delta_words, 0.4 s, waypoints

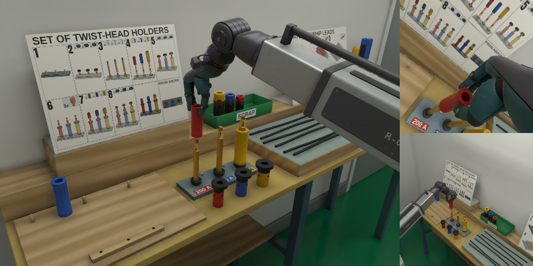R -7 313 825, 0 100 0, -59 0 81, 24, tips 15 23 122, 23 62 123, 5 62 123, -8 29 64, -17 31 57. Base. Camera 572, 1 43 90, 100 -1 0

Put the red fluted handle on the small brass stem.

R left 2 down 85 away 3 ccw 1 close 14t501521494i499491498m500490495r500500499l501500501 B500500500
